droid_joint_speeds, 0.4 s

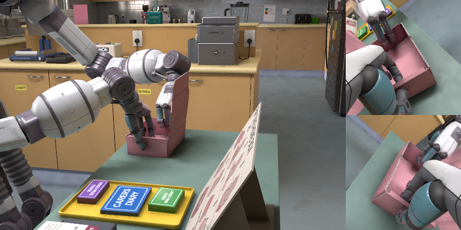R joints 25 26 -28 114 46 -74 -45, 548 -60 826, 21 -5 -98, 22 98 0, 4, tips 20 40 153, 29 63 154, 5 65 153. L joints 42 34 -36 96 72 -84 -64, 596 138 823, 4 6 -100, 14 99 7, 0, tips 25 -46 132, 28 -71 134, 9 -55 78. Torso joints 540. Base. Camera 820 -1329 1269, -13 96 -26, 99 13 -2

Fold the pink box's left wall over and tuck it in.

[0.00, 0.00, 0.00, 0.00, 0.00, 0.00, 0.00, 1.00, 0.000, 0.000, 0.000, 0.000, 0.000, 0.000, 0.000, 0.000, 0.000, -0.05, -0.02, 0.08, -0.12, 0.21, 0.04, -0.16, 1.00, 0.000, 0.000, 0.000, -0.001, 0.002, -0.003, 0.000, 0.000, 0.000, 0.000, 0.000, 0.000, 0.000]
